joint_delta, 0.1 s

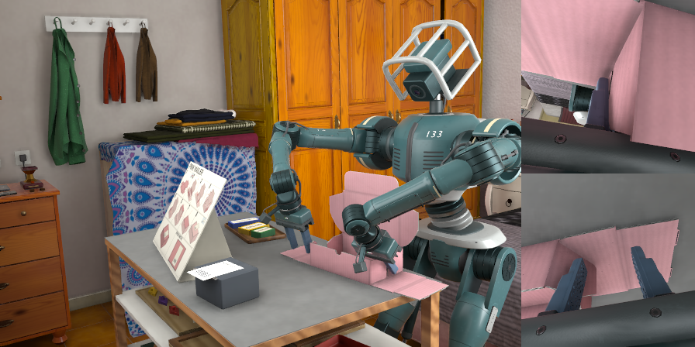R joints 100 28 -116 85 -66 81 46, 454 -147 43, -29 -2 -96, 6 -100 0, 51. L joints 95 23 -120 82 -46 87 50, 371 113 23, -66 -4 -75, 6 -100 0, 2. Torso joints 364. Base. Camera 1399 977 503, -58 -80 -16, -81 59 -5

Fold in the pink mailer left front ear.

R511479511536495479555501 L495496498491504505501498 B500500500
